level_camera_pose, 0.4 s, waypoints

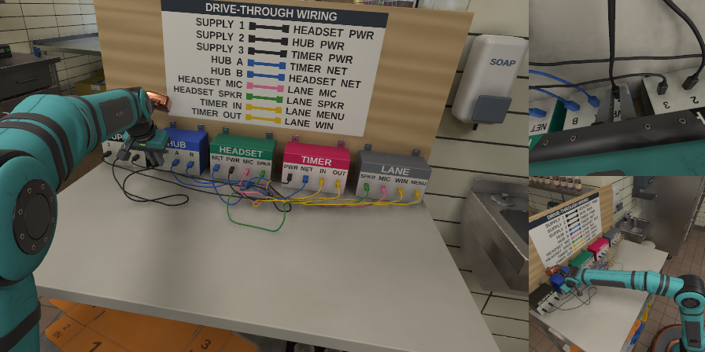R -288 435 905, 8 87 49, -99 0 16, 12. Base. Camera 490, 3 46 89, 100 -6 0
R428609476508587549401500516012 B500500500

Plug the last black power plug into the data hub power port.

R428609476509586550401500517001
